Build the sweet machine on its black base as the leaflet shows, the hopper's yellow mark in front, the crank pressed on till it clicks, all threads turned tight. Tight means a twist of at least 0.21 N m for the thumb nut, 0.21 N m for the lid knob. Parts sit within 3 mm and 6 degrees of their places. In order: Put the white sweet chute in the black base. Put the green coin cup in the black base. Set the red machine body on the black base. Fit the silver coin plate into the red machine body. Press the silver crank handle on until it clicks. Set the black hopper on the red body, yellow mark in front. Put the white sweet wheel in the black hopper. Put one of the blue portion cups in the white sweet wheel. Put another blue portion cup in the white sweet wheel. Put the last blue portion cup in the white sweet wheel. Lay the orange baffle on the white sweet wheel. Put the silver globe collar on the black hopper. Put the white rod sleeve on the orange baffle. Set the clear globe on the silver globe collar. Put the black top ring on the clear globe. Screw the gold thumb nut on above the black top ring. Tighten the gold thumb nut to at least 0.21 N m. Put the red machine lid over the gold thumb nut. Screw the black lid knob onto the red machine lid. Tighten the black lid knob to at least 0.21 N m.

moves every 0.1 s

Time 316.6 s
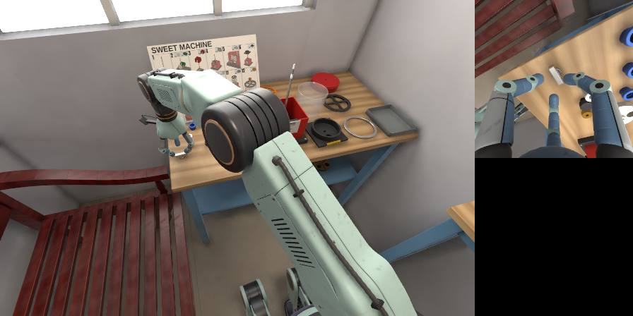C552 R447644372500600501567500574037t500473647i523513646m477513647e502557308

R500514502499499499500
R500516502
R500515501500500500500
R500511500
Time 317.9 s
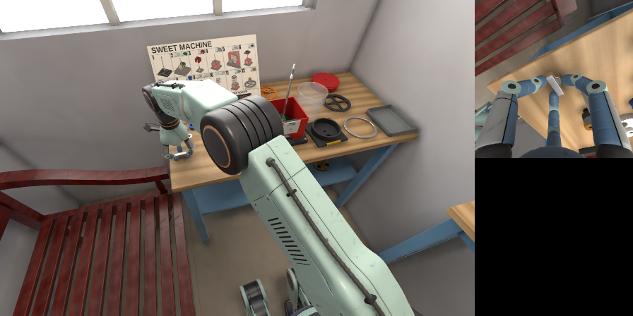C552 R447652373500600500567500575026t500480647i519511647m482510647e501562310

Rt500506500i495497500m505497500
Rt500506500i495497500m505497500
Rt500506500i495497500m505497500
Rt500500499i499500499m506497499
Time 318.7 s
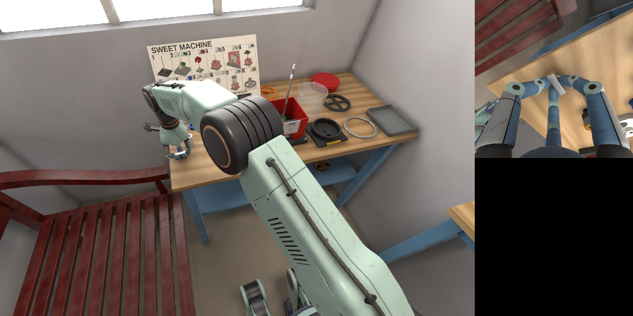C552 R447652373500600500567500575014t500485647i517509647m491505648e501562310

Rt500514493i480489489m518490487
Rt500522487i469483479m528485476
Rt500522486i467483475m529485474
hold
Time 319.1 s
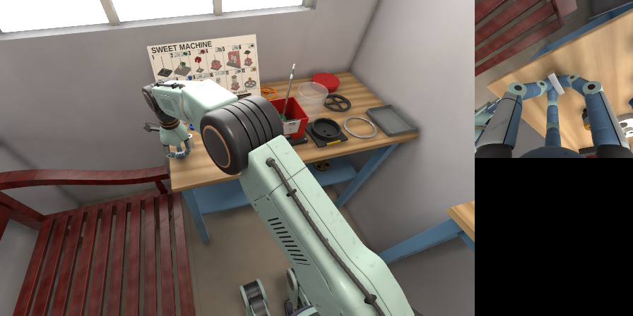C552 R447652373500600500567500575007t500490644i516508647m493501645e501562310

hold
R505489501501498500500
R511479501502496501500
R524474501504491502500
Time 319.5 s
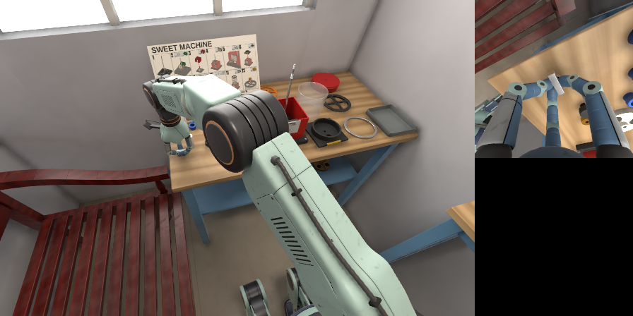C552 R450648373500600501564499577007t500490644i516508647m492501645e503557309

R535476501507486502500
R539480500508483501500
R539485498508482501500
R537490497508483500500
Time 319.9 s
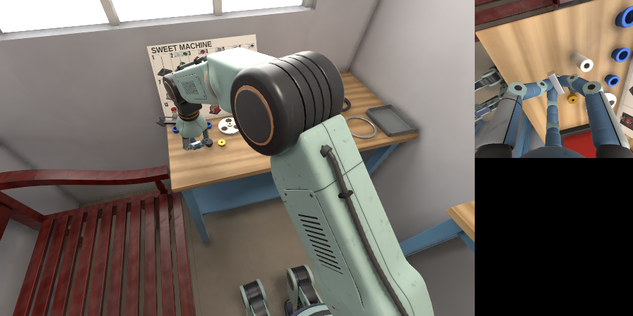C552 R465639374495599512545491589007t500490644i516508647m492501645e515540302

R535492496508483500500
R532495496508483499500
R531497498509484499500
R529498498509484498500
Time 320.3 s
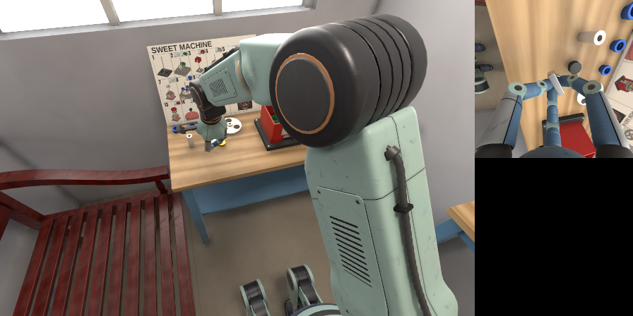C552 R479637372491597523521479596007t500490644i516508647m492501645e524529295

R528498498509483498500
R526499499510484498500
R524500499510485497500
R524500499510484496500
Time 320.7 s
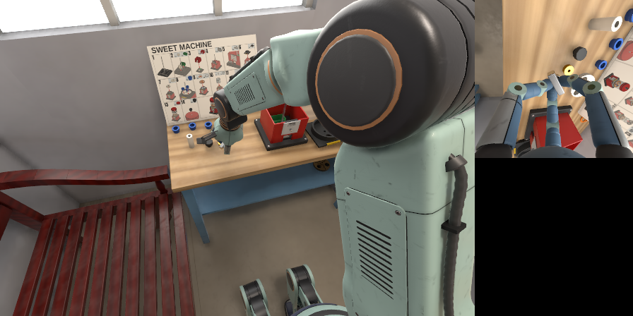C552 R491636372487593534497465594007t500490644i516508647m492501645e531524290

R523500499510484496500
R522501500510485495500
R522501500511486495500
R521501500511486495500
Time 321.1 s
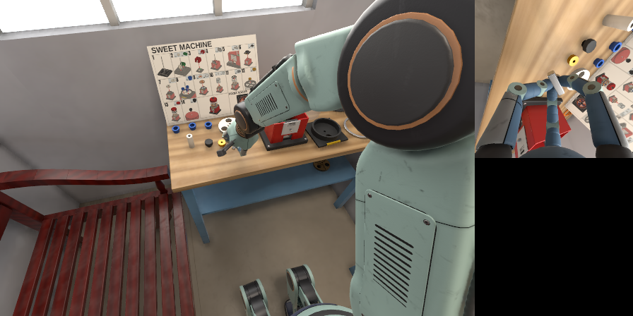C552 R500637372484588545473452583007t500490644i516508647m492501645e535520286

R521500501511486494500
R520501501511486493500
R520501501511486493500
R520501501511487492500
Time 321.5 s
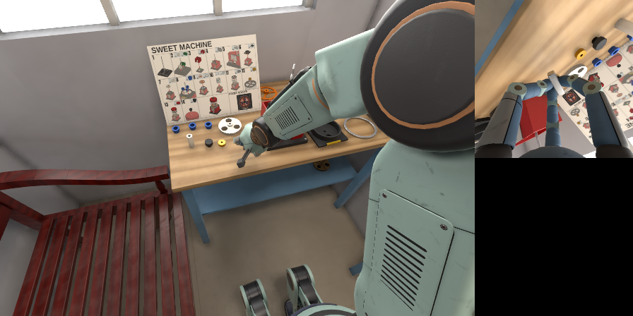C552 R509637373481581555452443566007t500490644i516508647m492501645e538519284

R520501500512487492500
R520501501512488491500
R519501501512488491500
R518501500511488491500
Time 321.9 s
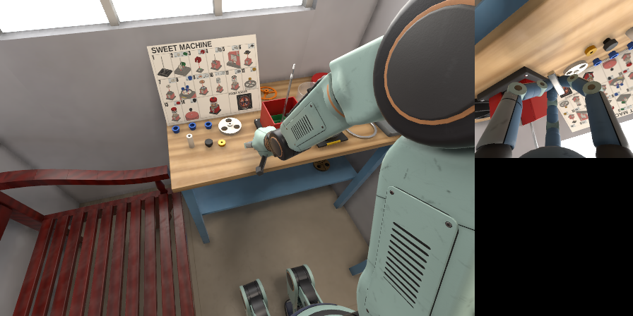C552 R516637373479574564436440548007t500490644i516508647m492501645e541519284

R518502500511489490500
R518502501512489490500
R517502501512489490500
R517502500512490489500
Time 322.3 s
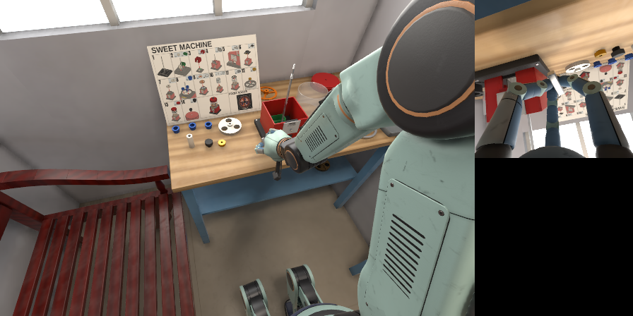C552 R524637374477565573421444525007t500490644i516508647m492501645e543520287

R517502500512491488500
R516502500512491488500
R515502501512491488500
R515502501511491488500
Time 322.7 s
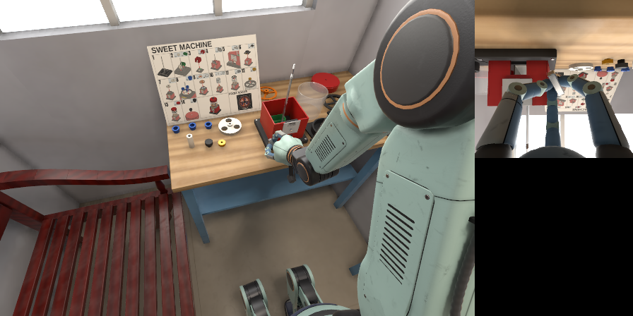C552 R532638374476554581409459501007t500490644i516508647m492501645e545522292

R515502501512492488500
R515502500512493488500
R514502501512493487500
R513501501513493487500
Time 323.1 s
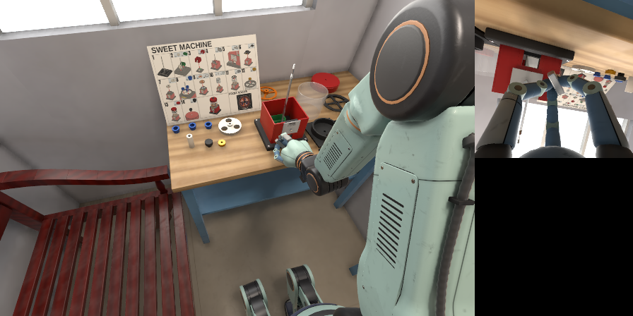C552 R538638374475543587404478484007t500490644i516508647m492501645e548526298

R513502501513494487500
R512501501513495487500
R511500502513495487500
R510500502513496487500
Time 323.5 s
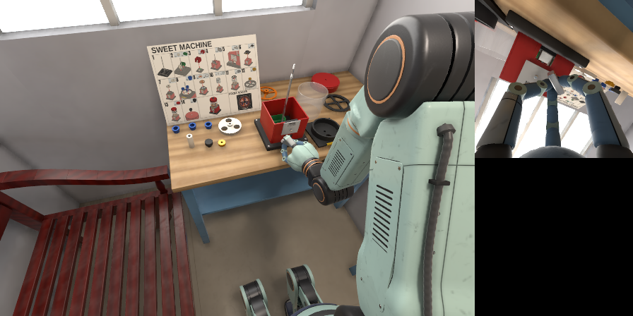C552 R543638375475531592404501473007t500490644i516508647m492501645e552532305

R510500501513496487500
R509499501514496487500
R509498501514497488500
R508498501514498487500
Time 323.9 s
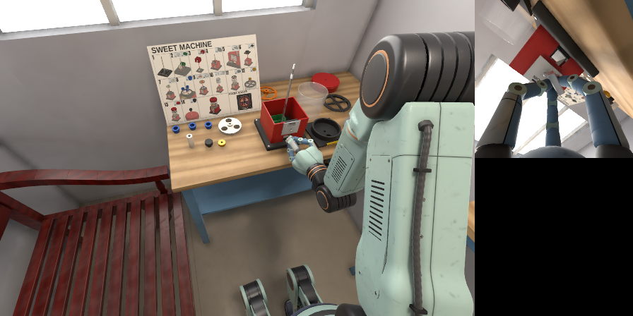C552 R547637376474517595408525471007t500490644i516508647m492501645e556540312

R507497501514498487500
R506497501513499489500
R505497502511499491500
R502498507507499494500
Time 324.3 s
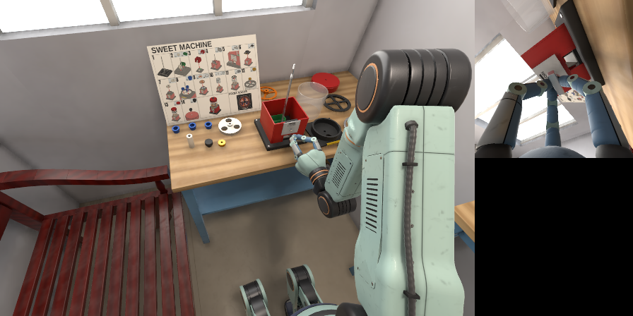C552 R550635376474503597414546476007t500490644i516508647m492501645e559546317

R499499511504500497500
R498499508
hold
hold
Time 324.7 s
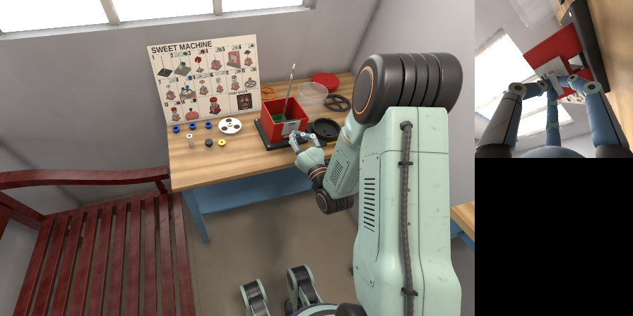C552 R550635379474500597416549477007t500490644i516508647m492501645e558548318

hold
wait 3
R499500501500499498500
R498500503499498496500
R498500504498498495500
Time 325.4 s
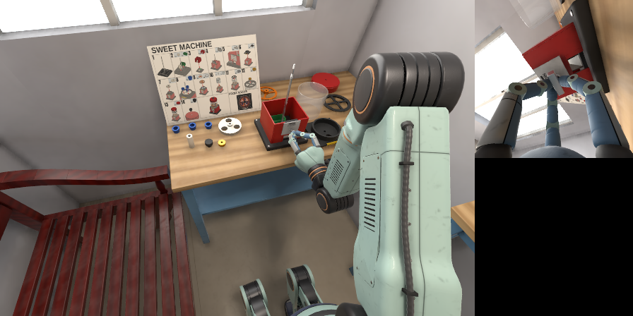C552 R549635379473501596417550477007t500490644i516508647m492501645e558547317

R497499505498499495500
R498500505
R498500505
R498500506
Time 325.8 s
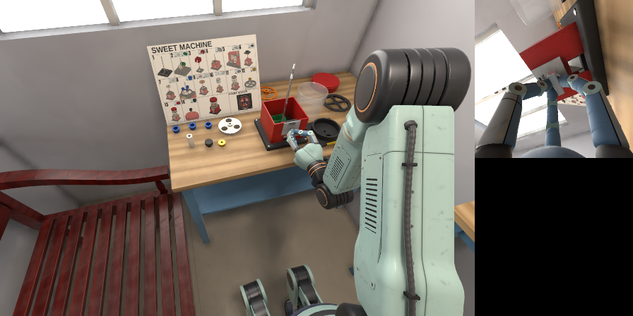C552 R548635382472504596420554474007t500490644i516508647m492501645e558545316

R498499506500499500500
R499499505
hold
R500500501
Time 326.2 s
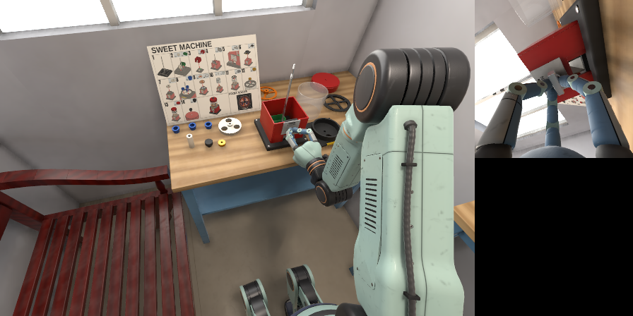C552 R548635384471505596420554473007t500490644i516508647m492501645e557545316

hold
hold
R499500503
R498501506
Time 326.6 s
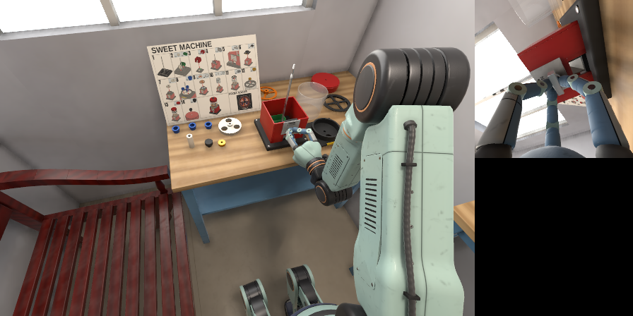C552 R548635384471505596420554473007t500490644i516508646m492501645e557545316

R498501508500500500500
R497501510
R497501513
R496501514
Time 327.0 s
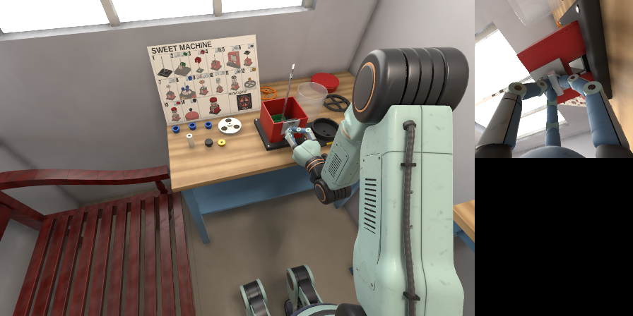C552 R547635385472506596420554473008t500490644i515508646m492500645e557545317

hold
R497501513
R498501508
R499501503
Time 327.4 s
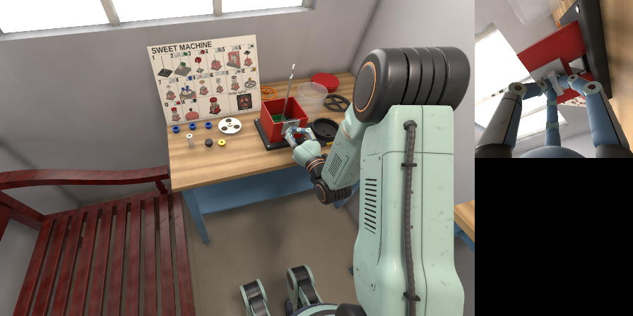C552 R548635385472506596420554473007t500490644i515508646m492500645e557545316

R501501498
R502501495
R501501495
hold
hold
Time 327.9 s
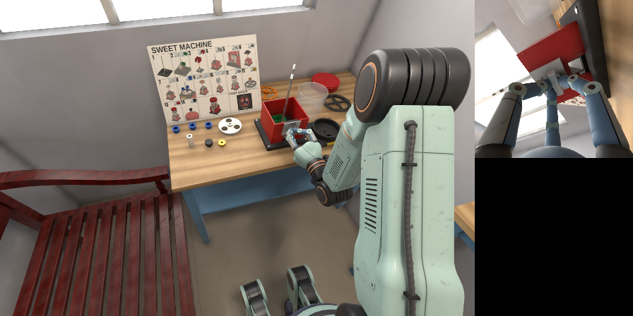C552 R548635383471505596420554473007t500490644i515508646m492500645e558545316

R501500496
hold
hold
hold
R500500499500500500500
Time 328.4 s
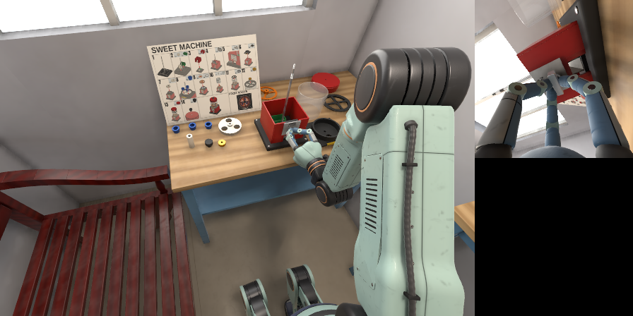C552 R548635383471505596420554473007t500490644i515508646m492500645e558545316

hold
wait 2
R500500500500500500500
hold
hold
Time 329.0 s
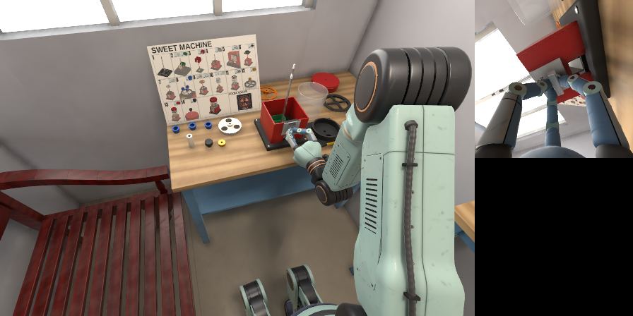C552 R548635384471506596421555473007t500490644i515508647m492500645e557545316

hold
Rt500519487i469482476m529487476
Rt500511493i477487485m519493486
Rt500496500i493497496m500504497
Rt500487502i504503500m488511501
Rt500485503i506504500m486512502
Rt500487503i507504501m486513503
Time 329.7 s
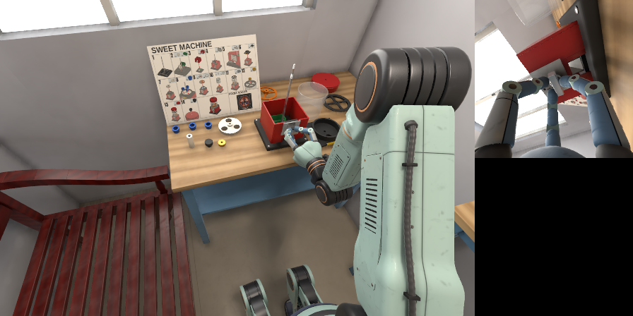C552 R548635384471506596421554473022t500480646i517510646m484507645e557545316

Rt500495501i504502500m491509501
Rt500499500m498502500
R501500497t500502500m501499500
R504500487500501501500
